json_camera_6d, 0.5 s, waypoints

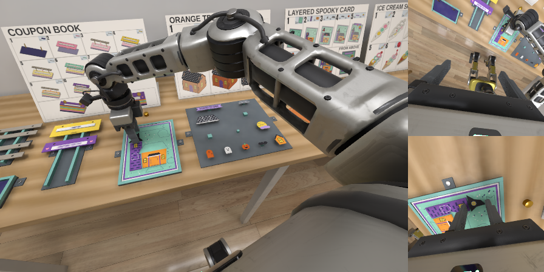R -220 -7 518, 0 67 75, -24 -72 65, 41. L -306 -126 50, 0 67 75, 89 -34 30, 110. Base. Head -27 48. Camera 407, 0 -67 -75
{"right": {"position": [-0.220, -0.007, 0.518], "rotation": [-0.971, 0.179, -0.160, -0.240, -0.725, 0.646], "gripper": 0.041}, "left": {"position": [-0.306, -0.126, 0.050], "rotation": [-0.458, -0.663, 0.593, 0.889, -0.342, 0.305], "gripper": 0.110}, "base": [0.000, 0.000, 0.000], "head": [-0.474, 0.841]}

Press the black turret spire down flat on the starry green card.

{"right": {"position": [-0.221, -0.006, 0.516], "rotation": [-0.970, 0.180, -0.161, -0.241, -0.725, 0.646], "gripper": 0.001}, "left": {"position": [-0.306, -0.126, 0.050], "rotation": [-0.458, -0.663, 0.593, 0.889, -0.342, 0.305], "gripper": 0.110}, "base": [0.000, 0.000, 0.000], "head": [-0.474, 0.841]}
